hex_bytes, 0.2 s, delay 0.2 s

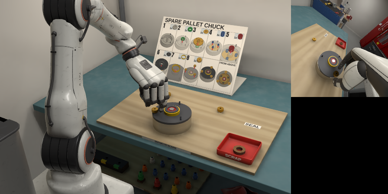R -6 675 1151, -1 100 -1, 75 0 -66, 22, tips 21 36 177, 21 98 179, 9 62 105, -14 57 94, -31 56 84. Base. Camera 776, -3 49 87, 100 6 0

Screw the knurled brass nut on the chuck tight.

80080480B813800320D737FF8198008007F3801800800800800800800800800800800800800
